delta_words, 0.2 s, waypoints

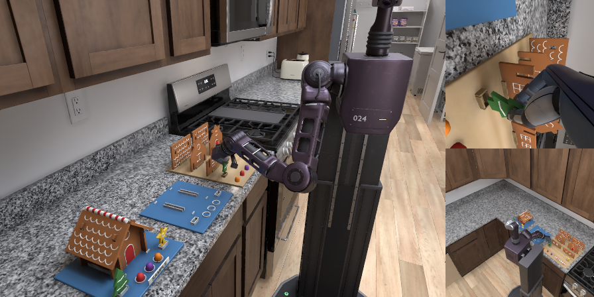R -4 555 1104, 28 74 61, -94 9 31, 2, tips 12 29 105, 17 44 106, 3 45 105, -10 40 103, -23 41 92. Base. Camera 1544, -1 41 91, 100 1 0

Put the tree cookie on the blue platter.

R up 9 away 1 tipaway 0 close 2t501515495i500493497m500499499r500499499l500500500 B500500500
